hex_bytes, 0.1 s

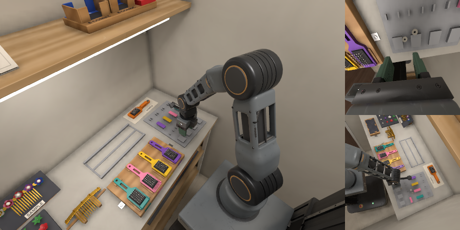R 70 663 524, 1 100 -1, 60 0 80, 47. Base. Camera 759, 0 73 68, 100 -1 0

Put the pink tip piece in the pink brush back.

87890C7FE80481980E807800800800
